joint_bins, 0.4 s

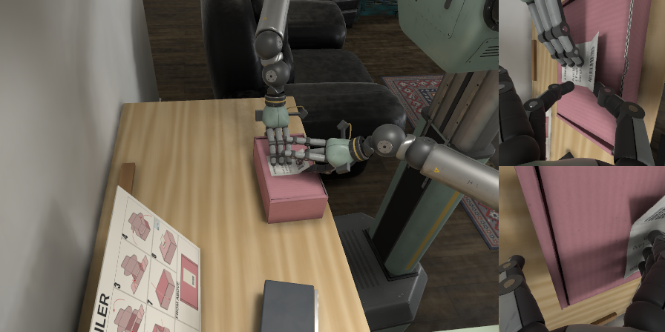R joints 63 42 -104 106 -44 -18 55, 410 -92 66, 4 35 -94, 3 94 35, 126, tips 0 -89 136, 23 89 137, 0 88 138, -23 88 137. L joints -8 41 -62 126 25 -42 35, 358 35 125, 63 -42 -65, -70 6 -71, 23, tips 0 23 147, 23 -99 132, 0 -18 147, -23 -103 129. Torso joints 872. Base. Camera 682 701 852, -17 -68 -72, -98 21 3

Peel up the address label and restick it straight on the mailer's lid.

128 128 128 128 128 128 128 255 128 128 128 128 126 129 128 127 128 128 128 129 123 141 131 138 128 131 132 19 128 126 127 128 128 128 128 128 128 128 128 128 128 128 128 128
